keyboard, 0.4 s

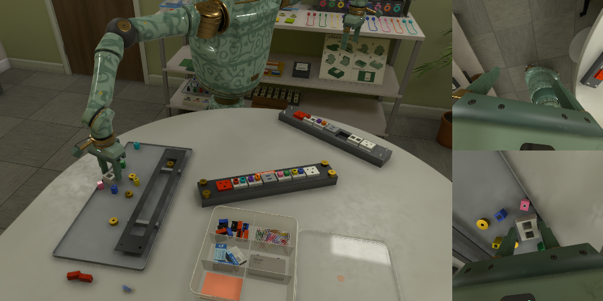R -355 728 833, -1 100 0, -86 -1 51, 47. L 533 530 1465, 0 100 0, -63 0 -78, 110. Base. Camera 763, 1 61 80, 100 -1 0

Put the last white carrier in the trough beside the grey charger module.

R> x21
